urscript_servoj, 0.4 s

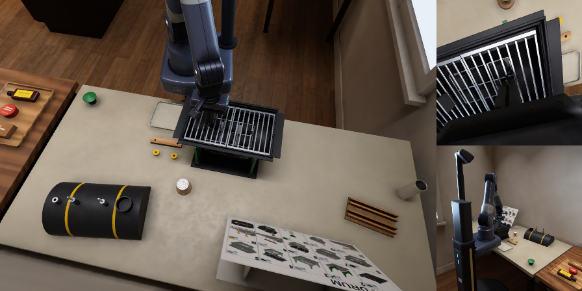R joints -20 23 118 0 39 30, 344 101 919, 0 0 -100, -18 -98 0, 3. Torso joints 521. Base. Camera 821 132 1630, -47 0 -88, -3 100 1
servoj([-0.3414, 0.3970, 2.0680, -0.0044, 0.6726, 0.5291])
rq_move(247)
set_torso([0.521])
set_base([0.000, 0.000, 0.0000])

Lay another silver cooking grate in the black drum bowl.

servoj([-0.3427, 0.3970, 2.0681, -0.0051, 0.6723, 0.5310])
rq_move(254)
